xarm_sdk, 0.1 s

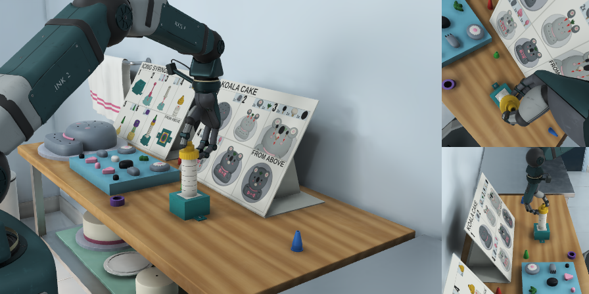R 617 234 957, -60 -5 -80, 79 7 -60, 38, tips 15 19 124, 21 72 125, 4 72 125. Base. Camera -116 -687 1285, 64 72 -27, 75 -66 1
arm.set_servo_cartesian([616.7, 233.8, 957.1, -142.8, 0.1, 95.1])
arm.set_gripper_position(340)
arm.move_thumb(15.0, 18.7, 124.0)
arm.move_index(20.9, 72.2, 125.0)
arm.move_middle(3.6, 71.9, 125.1)
base.move(0.0, 0.0, 0.0)

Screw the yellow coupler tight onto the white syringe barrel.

arm.set_servo_cartesian([615.7, 229.4, 956.0, -142.8, 0.1, 67.1])
arm.set_gripper_position(209)
arm.move_thumb(16.5, 28.8, 122.4)
arm.move_index(20.5, 66.7, 124.1)
arm.move_middle(3.8, 69.4, 124.6)
base.move(-0.2, 0.0, 0.0)
